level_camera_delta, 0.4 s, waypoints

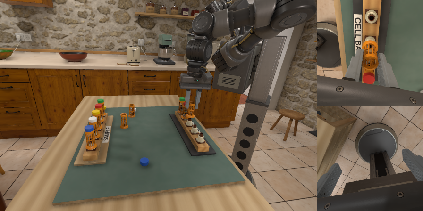R 279 78 1206, 0 100 0, 58 0 82, 110. L 143 244 607, 0 100 0, -100 0 1, 25. Base. Camera 1222, 2 38 92, 100 -5 0

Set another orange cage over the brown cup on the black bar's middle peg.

R500500500 L499526499500500500496 B500500500
